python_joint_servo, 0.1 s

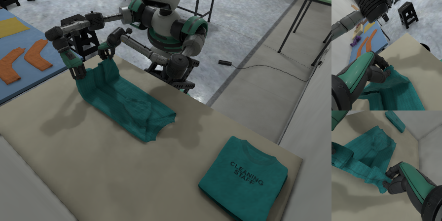R joints 102 27 -69 53 107 -89 -61, 642 -130 142, 0 -5 -100, 2 100 -5, 3, tips 17 44 121, 22 63 125, 4 62 125, -13 57 122, -28 58 109. L joints 100 19 -74 100 95 -66 -10, 438 -128 142, 0 -4 -100, -1 100 -4, 0, tips 17 -46 121, 20 -62 126, 3 -60 125, -13 -55 122, -27 -56 109. Torso joints 155. Base. Camera 1059 727 852, -54 -38 -75, -61 79 5
right.servo_j([1.785, 0.474, -1.207, 0.933, 1.867, -1.552, -1.062])
right.gripper.move(0.003)
right.move_thumb(0.017, 0.044, 0.121)
right.move_index(0.022, 0.063, 0.125)
right.move_middle(0.004, 0.062, 0.125)
right.move_ring(-0.013, 0.057, 0.122)
right.move_little(-0.028, 0.058, 0.109)
left.servo_j([1.743, 0.334, -1.293, 1.738, 1.657, -1.160, -0.179])
left.gripper.move(0.000)
left.move_thumb(0.017, -0.046, 0.121)
left.move_index(0.020, -0.062, 0.126)
left.move_middle(0.003, -0.060, 0.125)
left.move_ring(-0.013, -0.055, 0.122)
left.move_little(-0.027, -0.056, 0.109)
torso.move(0.155)
base.move(0.000, 0.000, 0.000)

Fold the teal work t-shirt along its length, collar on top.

right.servo_j([1.819, 0.421, -1.203, 0.904, 1.853, -1.563, -1.019])
right.gripper.move(0.000)
right.move_thumb(0.019, 0.066, 0.111)
right.move_index(0.020, 0.045, 0.118)
right.move_middle(0.005, 0.052, 0.121)
right.move_ring(-0.013, 0.057, 0.121)
left.servo_j([1.748, 0.394, -1.249, 1.774, 1.697, -1.186, -0.197])
left.move_thumb(0.019, -0.067, 0.110)
left.move_index(0.020, -0.042, 0.118)
left.move_middle(0.004, -0.052, 0.121)
left.move_little(-0.027, -0.057, 0.109)
